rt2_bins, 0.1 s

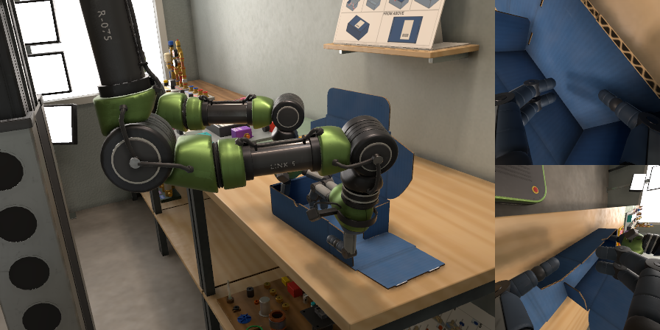R 409 -176 887, -8 79 -61, -6 60 79, 48, tips 0 -33 130, 12 32 131, -12 32 130. L 489 13 833, 39 -33 -86, -63 58 -52, 61, tips 0 39 139, 12 -39 140, -12 -38 140. Base. Camera 42 -903 1301, 28 90 -33, 94 -32 -9

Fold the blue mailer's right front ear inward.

0 128 129 126 128 128 128 158 128 128 128 128 128 128 128 128 128 128 128 128 128 128 128 91 128 128 128 128 128 128 128 128 128 128 128 128
